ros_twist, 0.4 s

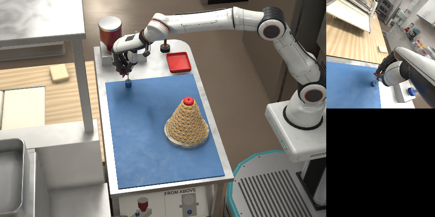R 784 -281 1043, 6 -4 -100, 85 -52 7, 0, tips 21 57 176, 29 76 178, 6 73 178, -18 71 173, -39 73 155. Base. Camera 1013 1255 2384, -18 -68 -71, -97 24 1

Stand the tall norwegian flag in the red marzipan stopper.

twist: {linear: {x: 0.000, y: 0.001, z: 0.041}, angular: {x: 0.00, y: 0.00, z: 0.00}}
gripper: {position: 0.000}
thumb: {thumb_x: 0.000, thumb_y: 0.000, thumb_z: 0.000}
index: {index_x: 0.000, index_y: 0.000, index_z: 0.000}
middle: {middle_x: 0.000, middle_y: 0.000, middle_z: 0.000}
ring: {ring_x: 0.000, ring_y: 0.000, ring_z: 0.000}
little: {little_x: 0.000, little_y: 0.000, little_z: 0.000}
cmd_vel: {linear: {x: 0.000, y: 0.000}, angular: {z: 0.000}}
